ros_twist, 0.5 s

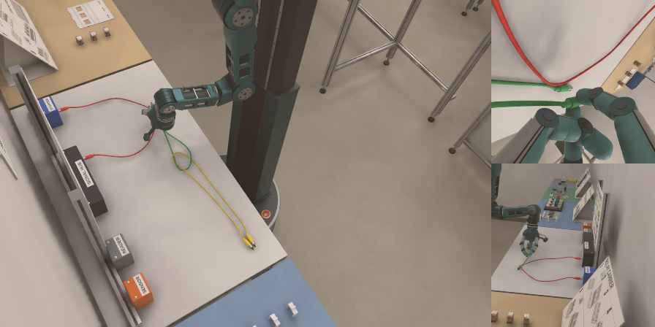R 266 -188 924, -12 -75 -65, -10 -64 76, 20, tips 0 29 105, 11 6 154, -11 7 154. Base. Camera 801 755 2256, -42 -35 -84, -75 65 10

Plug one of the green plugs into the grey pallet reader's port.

twist: {linear: {x: 0.126, y: 0.069, z: 0.015}, angular: {x: 0.00, y: -0.01, z: 0.71}}
gripper: {position: 0.005}
thumb: {thumb_x: 0.000, thumb_y: 0.000, thumb_z: 0.000}
index: {index_x: 0.000, index_y: 0.000, index_z: 0.000}
middle: {middle_x: 0.000, middle_y: 0.000, middle_z: 0.000}
cmd_vel: {linear: {x: 0.000, y: 0.000}, angular: {z: 0.000}}
